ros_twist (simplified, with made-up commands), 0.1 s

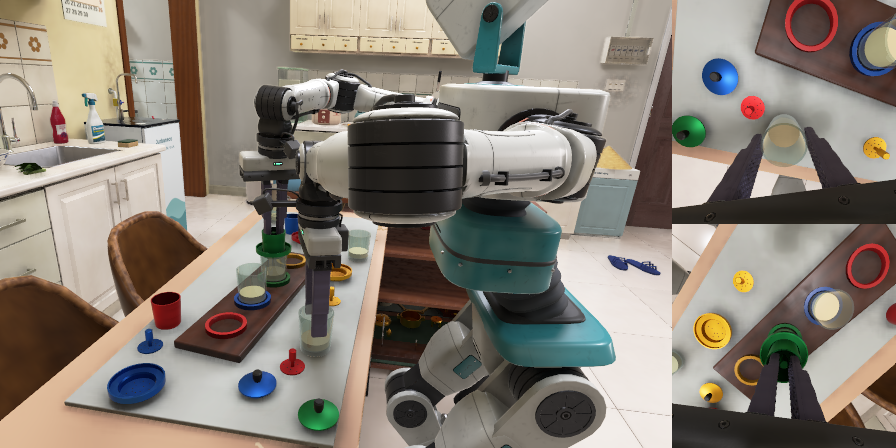R 466 -27 137, 4 -8 -100, 91 42 0, 14. L 354 183 67, 0 0 -100, 26 -97 0, 58. Base. Camera 300 789 439, 4 -95 -32, -100 -6 4

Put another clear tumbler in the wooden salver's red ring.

right_twist: {linear: {x: 0.002, y: 0.003, z: 0.020}, angular: {x: 0.00, y: 0.00, z: 0.00}}
right_gripper: {position: 0.025}
left_twist: {linear: {x: 0.000, y: 0.000, z: 0.010}, angular: {x: 0.00, y: 0.00, z: 0.00}}
left_gripper: {position: 0.053}
cmd_vel: {linear: {x: 0.000, y: 0.000}, angular: {z: 0.00}}
